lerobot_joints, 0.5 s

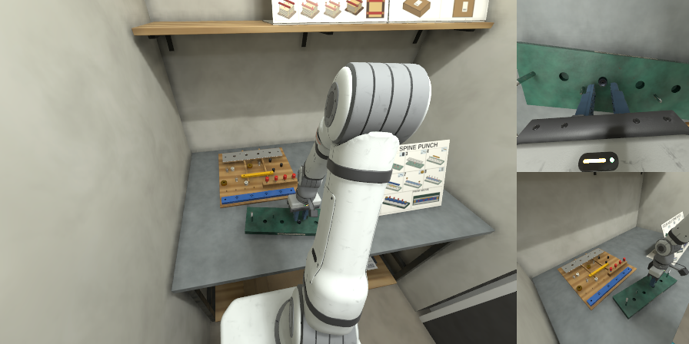R joints 17 18 135 0 27 -16, 405 -104 57, 0 0 -100, 0 100 0, 25. Torso joints 434. Base. Camera 6 136 692, 73 -13 -67, -17 -98 0
{"j1.pos": 16.7, "j2.pos": 18.0, "j3.pos": 135.2, "j4.pos": -0.3, "j5.pos": 26.8, "j6.pos": -16.4, "grip.pos": 22, "t1.pos": 434.2, "forward.pos": 0.0, "left.pos": 0.0, "turn_left.pos": 0.0}

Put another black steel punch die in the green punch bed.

{"j1.pos": 11.4, "j2.pos": 25.8, "j3.pos": 114.4, "j4.pos": -0.2, "j5.pos": 39.8, "j6.pos": -11.3, "grip.pos": 25, "t1.pos": 434.1, "forward.pos": -0.1, "left.pos": 0.0, "turn_left.pos": 0.0}
